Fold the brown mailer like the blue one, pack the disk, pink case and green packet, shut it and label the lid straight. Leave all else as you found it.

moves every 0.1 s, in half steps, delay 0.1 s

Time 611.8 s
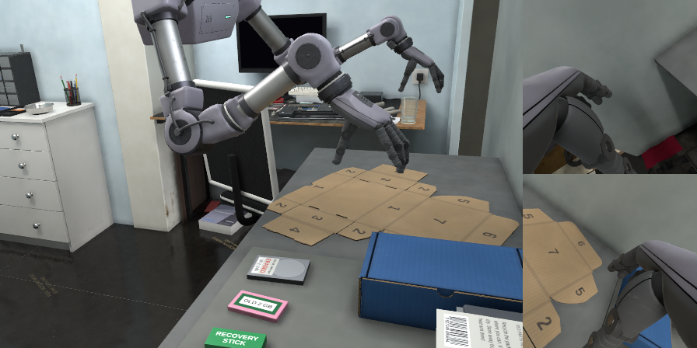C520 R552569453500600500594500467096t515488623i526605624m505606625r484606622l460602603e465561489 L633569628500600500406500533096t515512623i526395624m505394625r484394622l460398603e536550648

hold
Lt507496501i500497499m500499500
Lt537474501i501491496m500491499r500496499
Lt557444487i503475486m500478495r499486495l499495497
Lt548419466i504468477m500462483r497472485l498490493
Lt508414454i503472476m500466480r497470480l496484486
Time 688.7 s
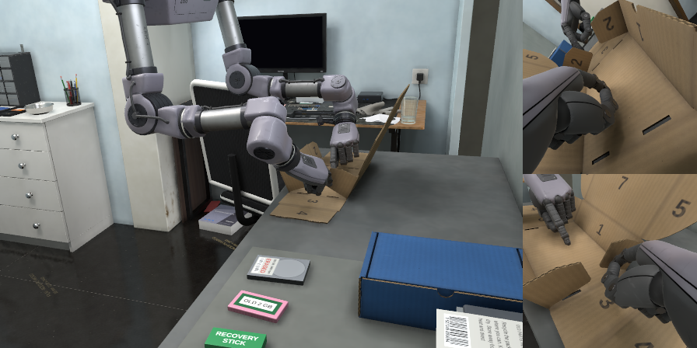C520 R529605508497591542598494520000t533578595i526608622m505540564r489538559l473536554e437556521 L558613557511597479532516593000t533422595i526390621m505460564r489462559l473464554e489553613

R542512538492498489500i500501499
R545516525492496489500i500502499
R539518516492496489500
R523514506495498493500
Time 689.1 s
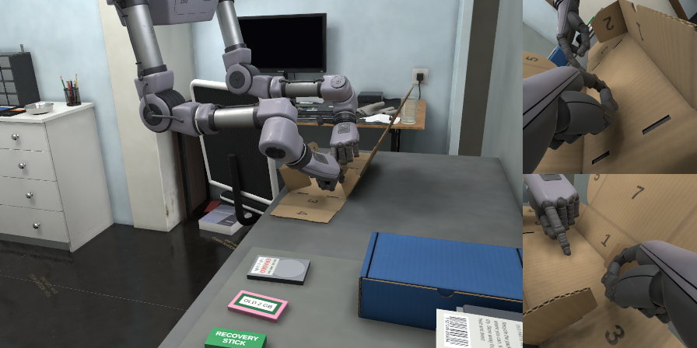C520 R539608513504593537597487522000t533578595i526609622m505540564r489538559l473536554e444556527 L558613557511597479532516593000t533422595i526390621m505460564r489462559l473464554e489553613

R507506503i500502499
hold
Ri500502500
Ri500501500
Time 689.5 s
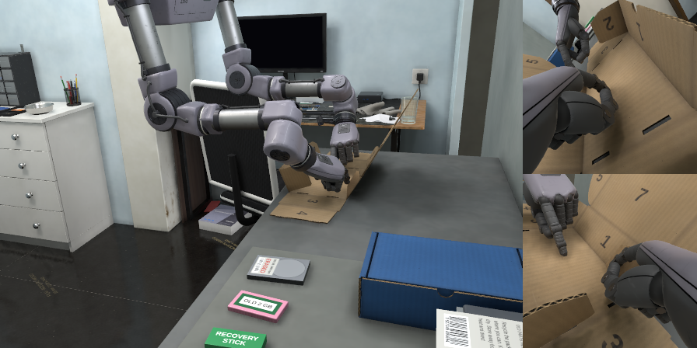C520 R540609514505593536596486523000t533578595i526610621m505540564r489538559l473536554e445556528 L558613557511597479532516593000t533422595i526390621m505460564r489462559l473464554e489553613

Ri500501500
hold
hold
R477486498500502502500 L497502505
R457468497499504506500 L501484506508500499500
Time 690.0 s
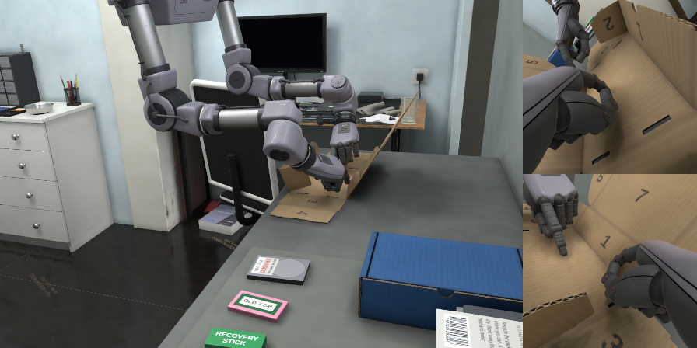C520 R538608513505593536597487522000t533578595i527611621m505540564r489538559l473536554e444556528 L558612557511597480532516593000t533422595i526392622m505460564r489462559l473464554e489553613

R444448495493506509500 L501466506506498501500i499513504
R448434492489508508500i500499500 L506452509505496503500
R452426491487508508500 L504438514506488509500i501493499
R461432494485502506500 L499430520506480515500i501487496
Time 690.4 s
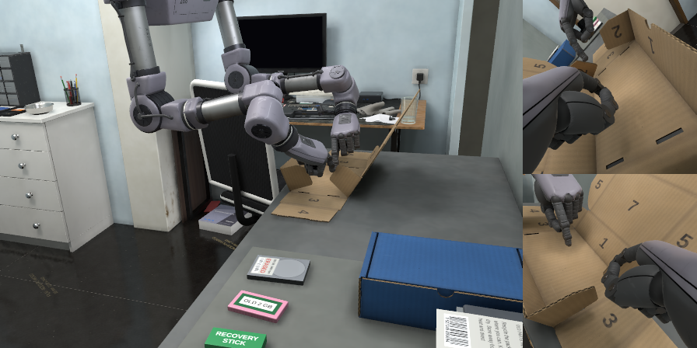C520 R527594511501596529598493518000t533578595i526610621m505540564r489538559l473536554e434557532 L558602559508598483528514595000t533422595i525402625m505460564r489462559l473464554e488553613

R488462502483482497500 L496430527509474519500i501488496
R513492508484462488500 L493434533509474517500
R529504514485454484500 L491454546503482506500
R533506517483452484500 L488478565497488496500
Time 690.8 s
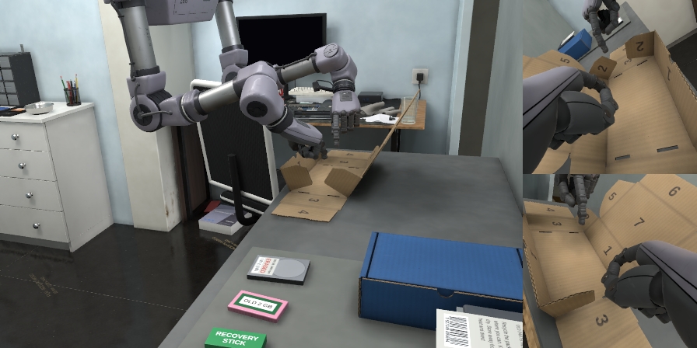C520 R528590512503598518591490539000t533578595i526610621m505540564r489538559l473536554e437557533 L557589566501599488510512599000t533422595i526391622m505460564r489462559l473464554e485554616

R534508523483450484500 L482496578493490491500
R536506523485452484500 L482500580492490489500
R538504522485452482500 L480502580492492489500
R540508522483452482500 L481502582492492489500
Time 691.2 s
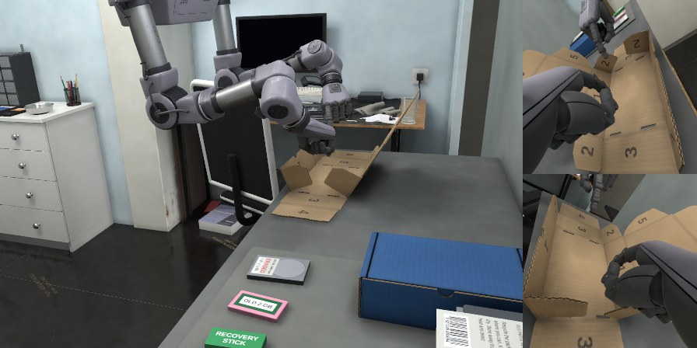C520 R536591516510599508570487570000t533578595i526610621m505540564r489538559l473536554e448556534 L553588583510598484503516599000t533422595i526390622m505460564r489462559l473464554e477557637

R534532523486460486500 L476506581492492487500
R525560520488472488500 L473510575492490487500
R515580518491482491500 L461522563490490487500
R512582514491488493500 L451534558491490483500
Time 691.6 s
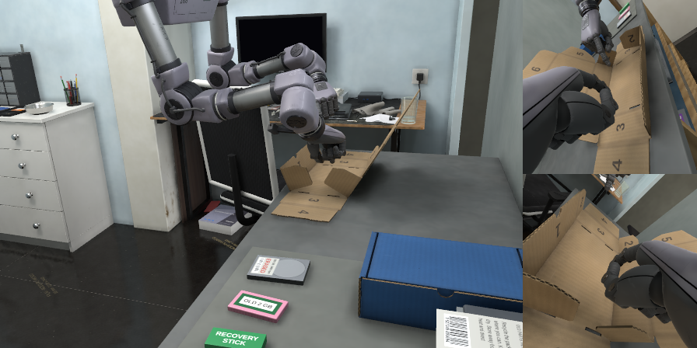C520 R542602521518598503550489586000t533578595i526610621m505540564r489538559l473536554e454554536 L547590599520596479498522598000t533422595i526390622m505460564r489462559l473464554e466552664

R507562507495494495500 L446540553491490481500
R500540502 L447540549491490483500
R498528500 L468524529494494491500
R500524500
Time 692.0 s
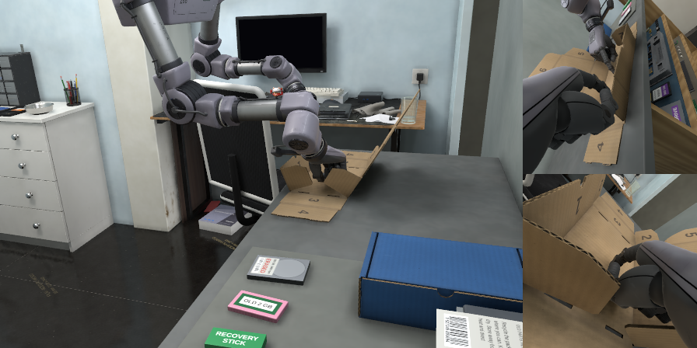C520 R543612522521598502548489587000t533578595i527612621m505540564r489538559l473536554e455554535 L538597608532592475495528596000t533422595i526390622m505460564r489462559l473464554e453543678

R500522500
Ri500496502 L500500502
Ri499495502
Ri499494503
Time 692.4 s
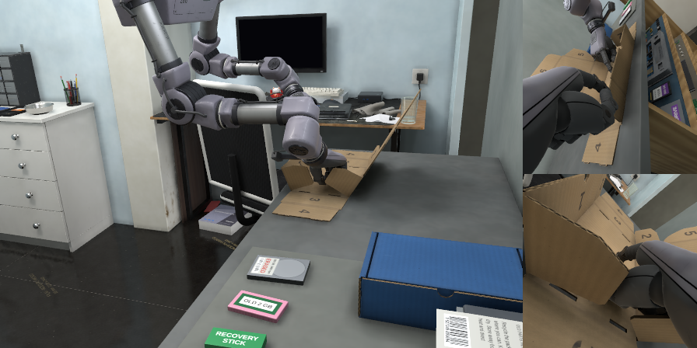C520 R543613521522598504547486587000t533578595i527616618m505540564r489538559l473536554e455554534 L538597608532591475495528596000t533422595i526390622m505460564r489462559l473464554e453542679

Ri499493503
Ri499492503
Ri499491504 L500500502
Ri499491504
Ri499490504 L500500502
Ri499488505
Ri499487505
Ri499487505
Ri498485505 L506510509
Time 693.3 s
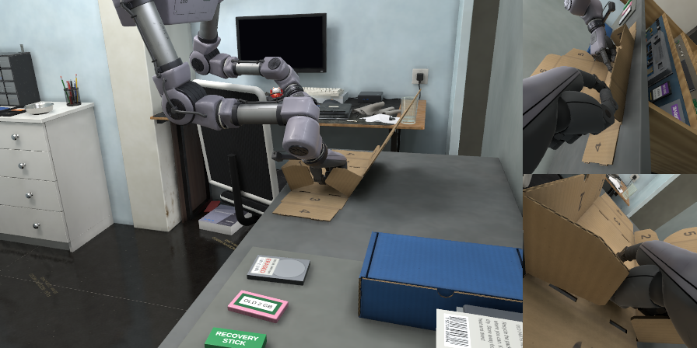C520 R544613522522597504547486587000t533578595i527615619m505540564r489538559l473536554e455554534 L538597608532591475495528596000t533422595i526390622m505460564r489462559l473464554e453543679

L520528521
Ri498484506 L524544523
R494514499i498484506 L519552507
Ri498483506 L511556494
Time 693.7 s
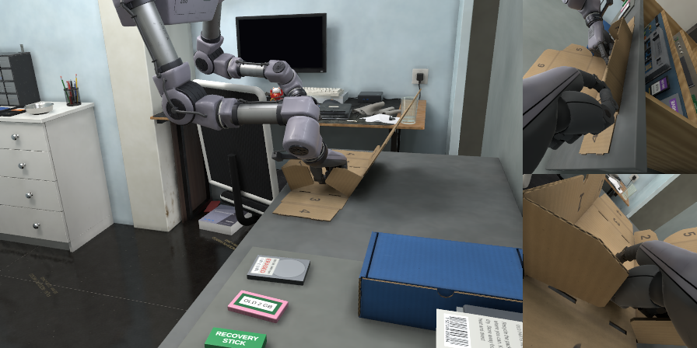C520 R544613522522597504547485587000t533578595i527614620m505540564r489538559l473536554e455554534 L542604612532591475495528596000t533422595i526390622m505460564r489462559l473464554e458544679

L510558488
Ri498481506 L507544493
Ri498481505 L503520495
hold
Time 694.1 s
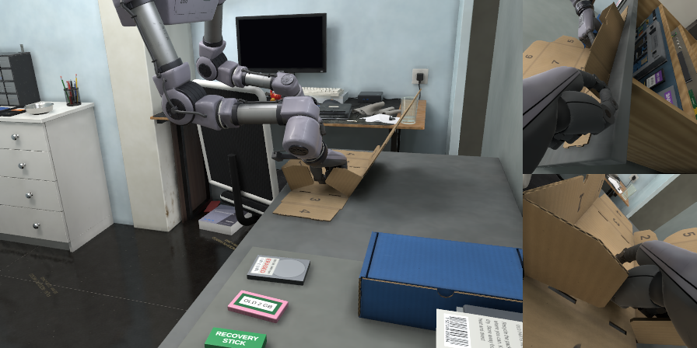C520 R544613522522597505547485587000t533578595i527613620m505540564r489538559l473536554e455554534 L544614609532591475495528596000t533422595i526390622m505460564r489462559l473464554e460548672

Ri498480505
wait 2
Ri498480505 L496502501
hold
Ri498480505
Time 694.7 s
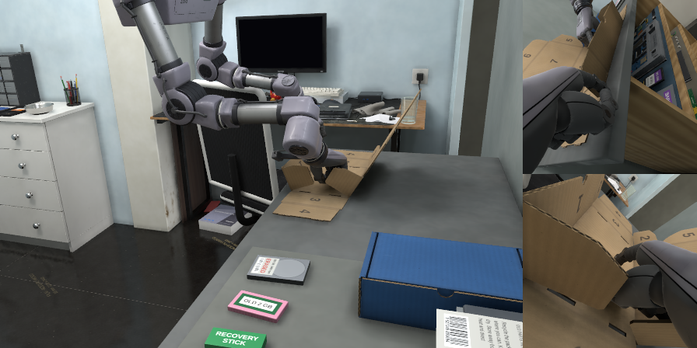C520 R544613522522597505547485587000t533578595i527611621m505540564r489538559l473536554e455554534 L544614610532591475495528596000t533422595i526390621m505460564r489462559l473464554e459548672

Ri498479505
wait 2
L521492493501502504500
Ri498479505 L544484485499504508500
L552480473500504512500
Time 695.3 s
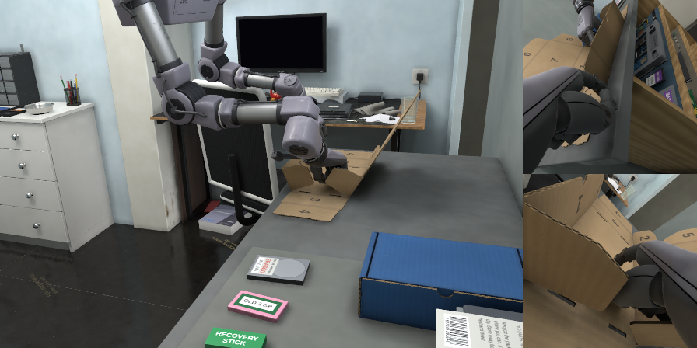C520 R544613522522597505547485587000t533578595i527611621m505540564r489538559l473536554e455554534 L549613608529592475495528596000t533422595i526390621m505460564r489462559l473464554e464549671

L545484466500506514500
L536484456499510516500
L526484449497512517500
Ri498479506 L513484443497514519500i500498499
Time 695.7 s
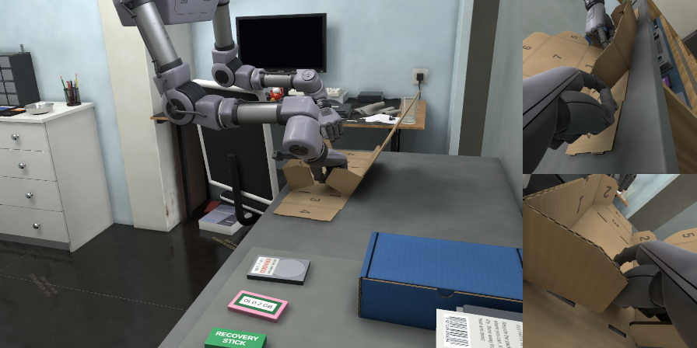C520 R544613522522597505547485587000t533578595i527611621m505540564r489538559l473536554e455554534 L557609599516595472499529596000t533422595i526391622m505460564r489462559l473464554e476553661

L501486443500516522500
Ri498478505 L489490443502516524500
Ri498479505 L477496447503516522500i500497499
L466502453505516519500
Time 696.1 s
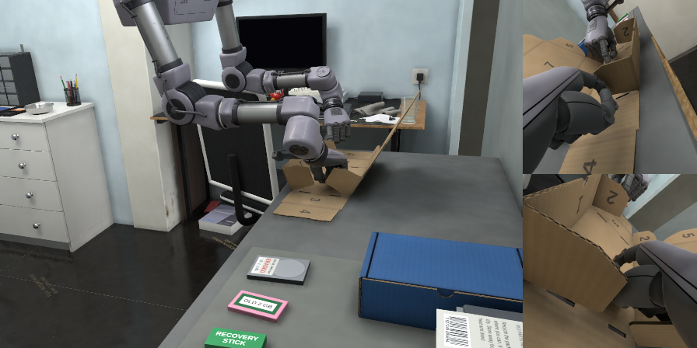C520 R544612522522597505547485587000t533578595i526610622m505540564r489538559l473536554e455554534 L554607587498596472505528596000t533422595i526391621m505460564r489462559l473464554e484556648

L461508460507516519500
L459512472507516519500i500498499
L463514482506514515500
L476510492504508510500
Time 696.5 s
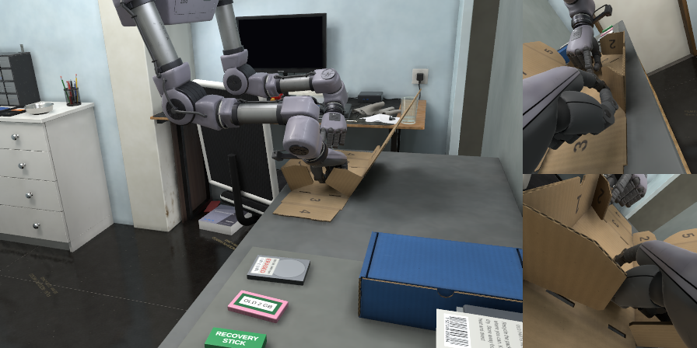C520 R544612522522597505547485587000t533578595i526610622m505540564r489538559l473536554e455554534 L546609581483596478513525596000t533422595i527389621m505460564r489462559l473464554e485557638

hold
Ri498479504
L498502500
Li500500501
Li500501501
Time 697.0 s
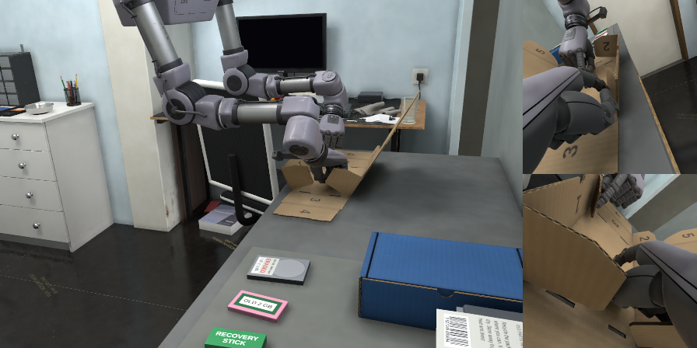C520 R544612522522597505547485587000t533578595i526610621m505540564r489538559l473536554e455554534 L545610581481596478513525596000t533422595i527388620m505460564r489462559l473464554e485557637

hold
hold
L515488504504496501500
Ri498480505 L533472507509490505500
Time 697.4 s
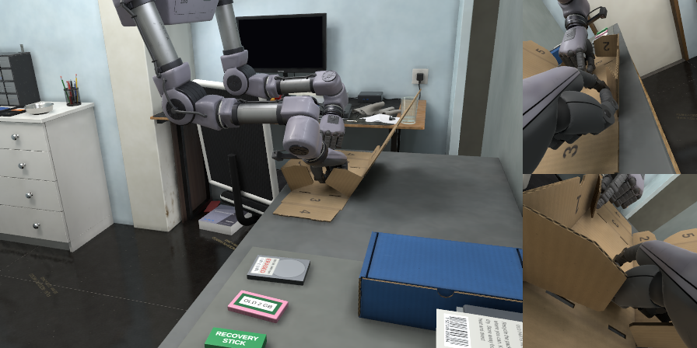C520 R544612522522597505547485587000t533578595i526610621m505540564r489538559l473536554e455554534 L546609581481596479512524596000t533422595i527389621m505460564r489462559l473464554e486557637

L542454512512484512500
L535444517513480518500i500501500
L536432523513478520500
L537436529514478522500
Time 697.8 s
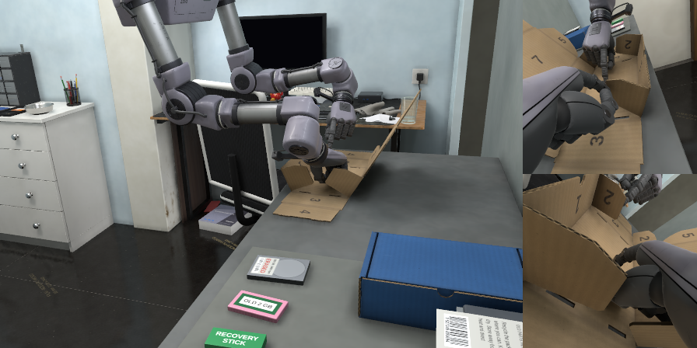C520 R544612522522597505547485587000t533578595i526610621m505540564r489538559l473536554e455554534 L555597584472595484496515599000t533422595i526390621m505460564r489462559l473464554e493555639

L547464541512474522500
L557496552508470523500
L562518559505470521500
L564524559505470519500
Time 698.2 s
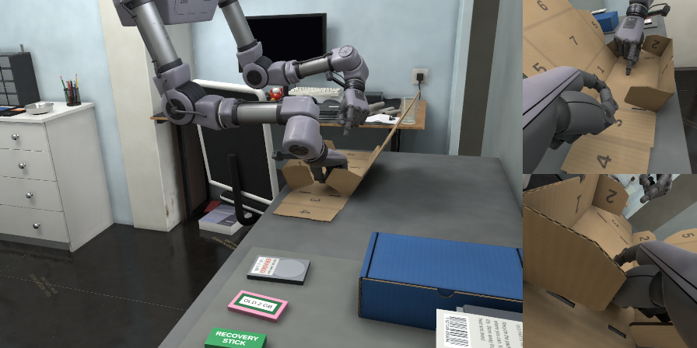C520 R544612522522597505547485587000t533578595i526610621m505540564r489538559l473536554e455554534 L566594595460590484474506596000t533422595i526390621m505460564r489462559l473464554e504551648

L564528545505472517500
L568536530504476515500
L569546501504484512500
L568554481504488510500
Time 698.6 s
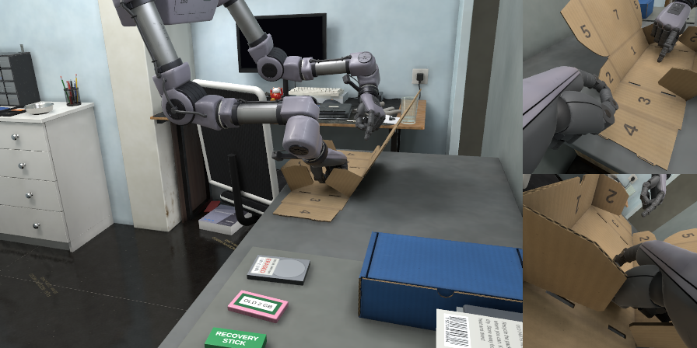C520 R544612522522597505547485587000t533578595i526609622m505540564r489538559l473536554e455554534 L581601601452585479458499591000t533422595i526390621m505460564r489462559l473464554e518545646

Ri498481505 L543550463501492506500
L513544457501496504500
L487540456500498502500
L477532457500498502500
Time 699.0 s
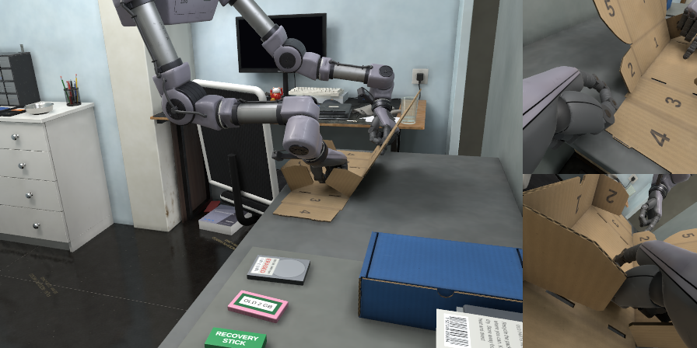C520 R544612522522597505547485587000t533578595i526610622m505540564r489538559l473536554e455554534 L586610592449583476454497589000t533422595i526390621m505460564r489462559l473464554e528539634

L479522471
hold
Ri498481504
Ri498481504
